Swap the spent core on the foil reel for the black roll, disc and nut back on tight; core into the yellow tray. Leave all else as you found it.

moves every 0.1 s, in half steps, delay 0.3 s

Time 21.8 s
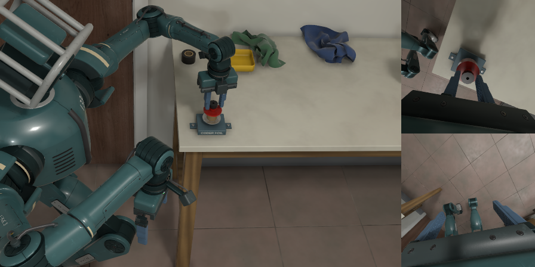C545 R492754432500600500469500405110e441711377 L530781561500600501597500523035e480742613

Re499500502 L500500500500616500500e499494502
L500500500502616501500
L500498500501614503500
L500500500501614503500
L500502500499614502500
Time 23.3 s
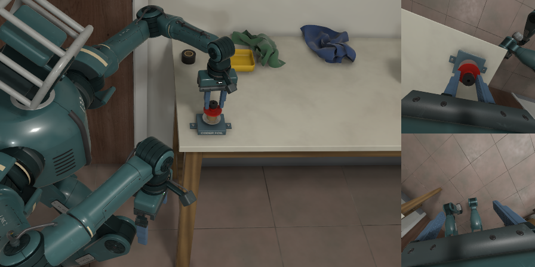C545 R492754432500600500469500405110e441712378 L530780561500600500400500492035e479742613

L500500500500616500500
L500500500500616500500
L500500500500616500500
L500500500499614502500e497496501
Re504508498 L500500500501616503500
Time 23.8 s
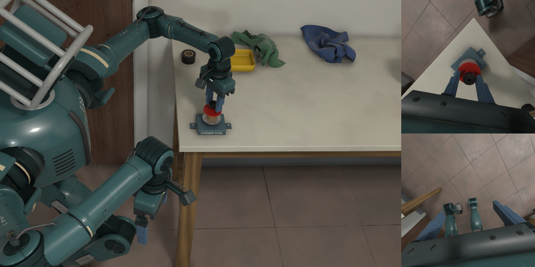C545 R492754432501600500469500405110e441711378 L530781561500600500447500585035e480743613

L500500500500600500487
L500500500500518500500
L500500500500430500500
L498500499500392500500e498494499
L499500497501384498500
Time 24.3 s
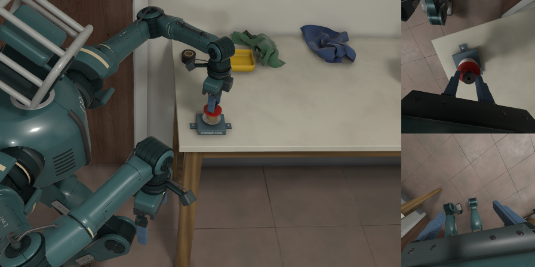C545 R492754432500600500469500405110e441713377 L530781561500600501548499588033e480743613

L498500496499382497500
L498500496499384497500
L499500495500384500500
L499500495498384499500
L500500493499384497500
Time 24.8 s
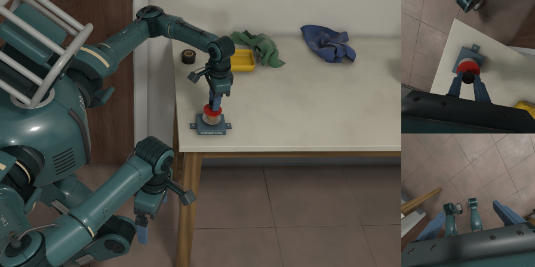C545 R492754432500600500469500405110e441712377 L530781562500600501461500592025e479742613

Re499500502 L500500493498384499500e501494498
L502500492498384499500
L502500492499384497500
L502500492498384496500
L505500491498382496500
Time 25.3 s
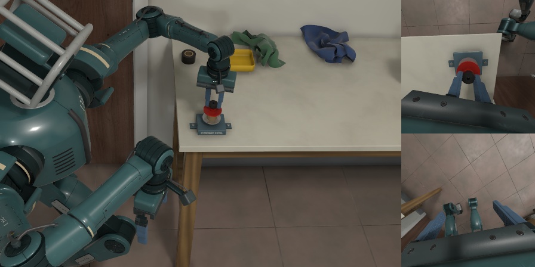C545 R492754432501600500469500405110e441712377 L530780562500600501400500507025e479742613

L505500491499382497500
L506500494500384496500
L506500494499384495500
Re498500499 L508498495499382495500e500494500
L508498495500384496500e501492498
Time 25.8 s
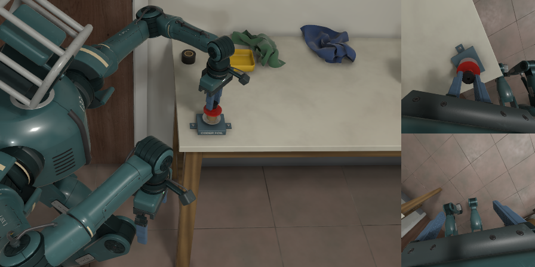C545 R491753432501600500469500405110e441712377 L529780562499600501449500414025e479742613

L507498497500384496500
L507498497500382496500
L507498497500382496500
L505498499500382496500
L505498499500382496500
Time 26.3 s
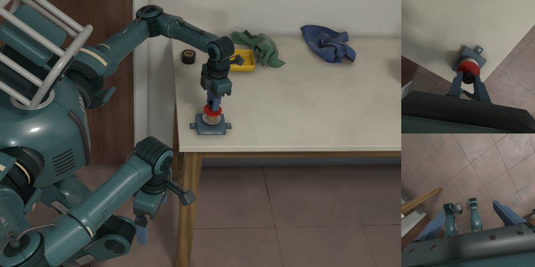C545 R491754432501600500469500405110e441712377 L529780561499600501553501415025e479742613

L505498499500382496500
L504498500499392497500
L503498499499432497500
L503498499501474498500
hold
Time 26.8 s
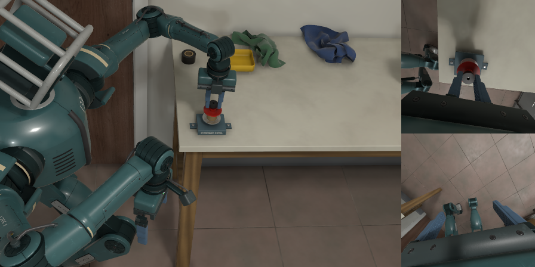C545 R492754432501600500469500405110e441712377 L530780561499600500600501509025e479742613

hold
hold
L503498499500548500510
L503498499500598500500e498494499
L500502500500616500500
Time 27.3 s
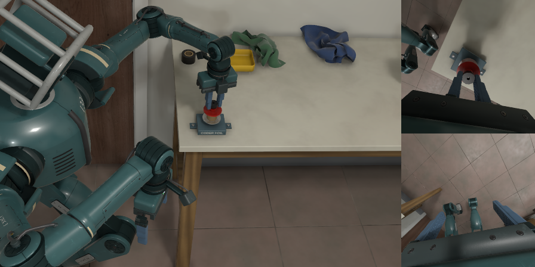C545 R492754432501600500469500405110e441712377 L530780561499600500592500539025e480742613

L499500502500616500500
L499502502501618503500
L500500500499618502500
L500500500499618502500
L500500500500616500500
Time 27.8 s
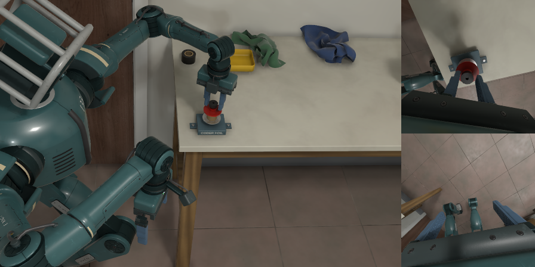C545 R492754432500600500469500405110e441712377 L530780561500600501586500450035e479742613

L501500498500616500500
Re499500502 L500500500501618503500e500494500
L500500500501618503500
L500498500500618500500
L498500499500618500500
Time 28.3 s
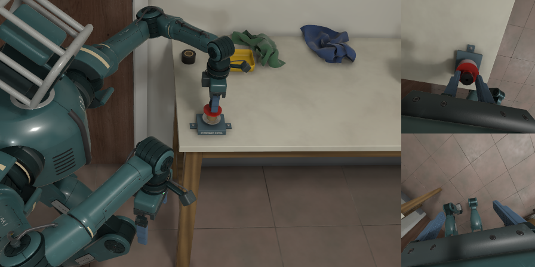C545 R492754432501600500469500405110e441712377 L530780561500600500492500400035e479742613

L500500500499618502500
L500500500501618503500
L500500500502616501500
L500500500500616500500
L500502500499618502500e497496498
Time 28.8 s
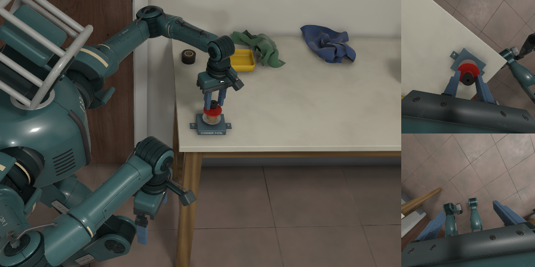C545 R492754432501600500469500405110e441712378 L530780561500600500407500464035e479742613

L500500500499618502500
L500498500500618500500
L500500500500616500500
L500500500500616500500
L500500500502618501500
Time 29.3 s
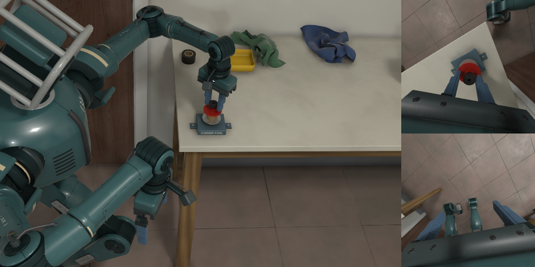C545 R492754432501600500469500405110e441712378 L530780561500600500427500569035e479742613

L500500500501602503482
L500500500500518500500
L500500500498430499500e496494502
Re503504499 L498500496498390499500
L498500496498380499500
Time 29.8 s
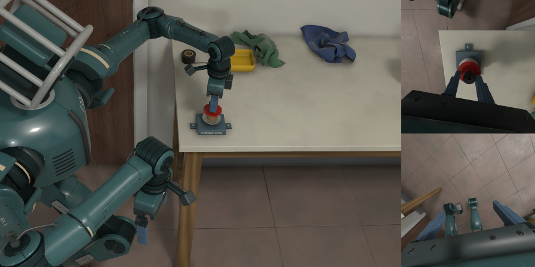C545 R492754432500600500469500405110e441712378 L530780561500600501515499599031e480743612

Re498504499 L499500495498380499500e500496500
L499500495498382499500
L500498493499380497500
L500498493499380497500
L501498491499380497500
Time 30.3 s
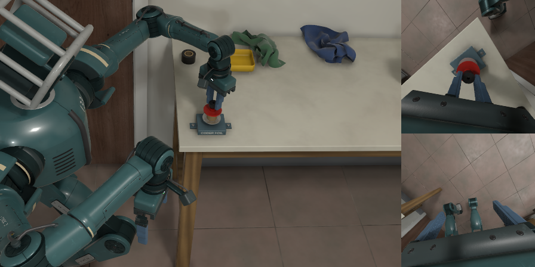C545 R492754432501600500469500405110e441712377 L530780562500600501424499565026e479742613

L502498492498380496500
L502498492498380496500
L505498491498380496500
L505496491500380496500e499494497
L507496492500380496500e501492498
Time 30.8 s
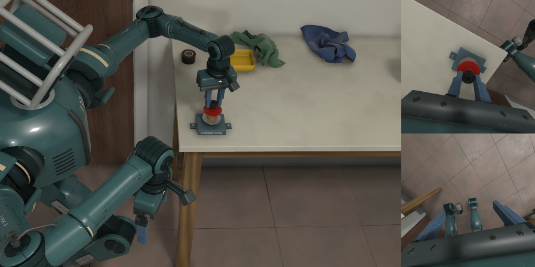C545 R492754432501600500469500405110e441712377 L530780562499600501409500459026e479742613

L506496494500380496500
L508496495500380496500
L508496495501380494500
L508496495501382494500
L507496497500380496500
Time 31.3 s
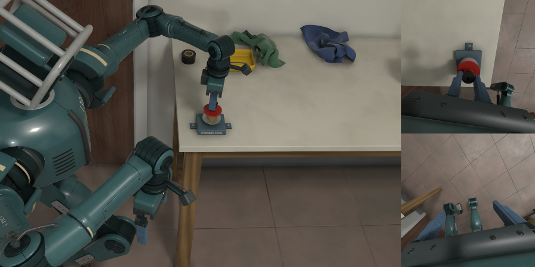C545 R491754432501600500469500405110e441712377 L529780561498600500498500400026e479742613

L507494497500380496500
L505496499502380497500
L505498499500380496500e498496499
L503498499499380497500
L503498499499388497500
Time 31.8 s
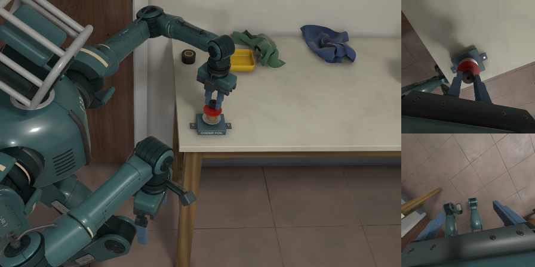C545 R492754432501600500469500405110e441712377 L530779561499600501589501454026e480742613

L502500501501430498500
hold
hold
hold
hold
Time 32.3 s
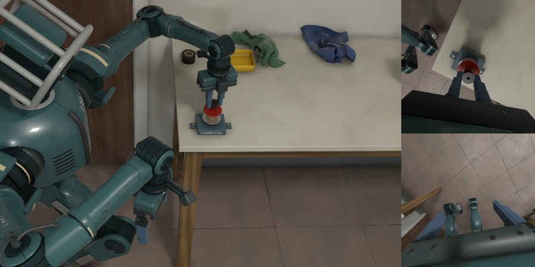C545 R492754432501600500469500405110e441712377 L530779561500600501592500539026e480742613

hold
L499500502
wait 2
L499478502
L498458508499502502500
L487468525497504501500
L476492548500506500500
L466508573500508500500
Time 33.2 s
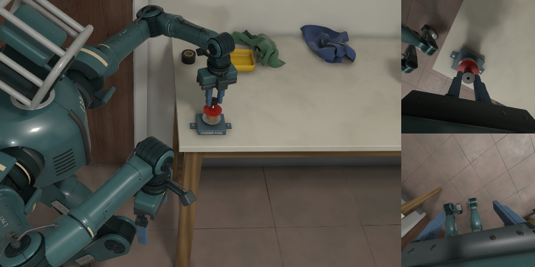C545 R492754432500600500469500405110e441712377 L530776562500600501592500539026e480741613

L458522587500508500500
L457540588500510500500
L462556580502512501500e415512526
Re500504500 L471576560502512501500e432512516
L479588539500510500500e453504509
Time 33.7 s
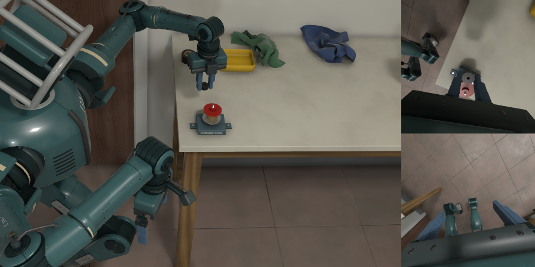C545 R492754432500600500469500405110e441712377 L521777579501600500595500532026e466742619

L489580519500508500500e475498506
L496562507500506500500e493498503
L499542502e499500502
L500526500e502500501
L500512500500500500500e502500501
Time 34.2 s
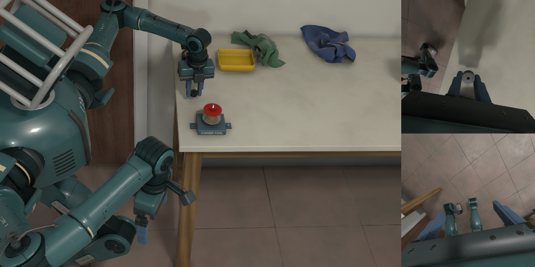C545 R492754432501600500469500405110e441713377 L516797590500600500597500523026e449744624

Le500500500
hold
hold
L500500500
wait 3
L500500500500500500512
hold
hold
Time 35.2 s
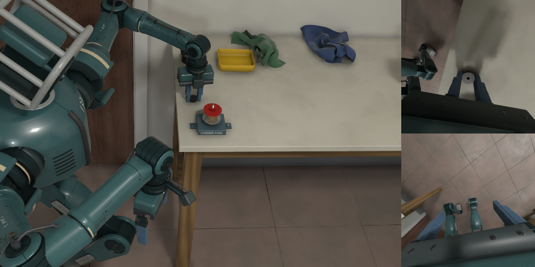C545 R492754432500600500469500405110e441713377 L516802591500600500597500523026e449744624

hold
L500492500
L501472498
L502448497500502500500
L503426495500504500500
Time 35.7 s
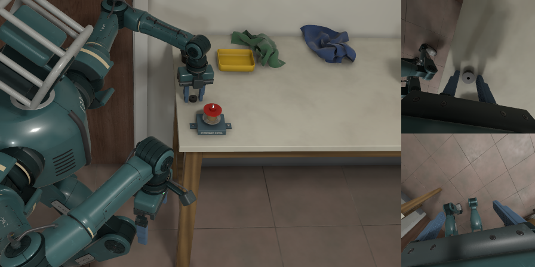C545 R492754432501600500469500405110e441712377 L516802591500600500597500523038e449744624

L507414488500506500500
L515414471500508500500
L526428448500508500500
L537456427500508500500
L542480413500508500500
